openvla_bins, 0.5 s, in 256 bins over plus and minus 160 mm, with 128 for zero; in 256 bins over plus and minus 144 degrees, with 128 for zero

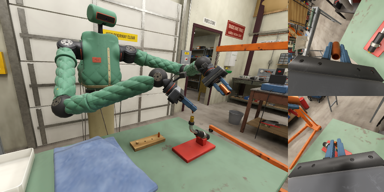R 220 53 572, 75 65 -7, -29 24 -93, 9. L 391 -25 614, 26 76 -60, -52 63 57, 24. Camera 1276, 5 -96 -26

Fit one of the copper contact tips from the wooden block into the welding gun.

128 129 127 128 128 128 1 128 128 128 128 128 128 0
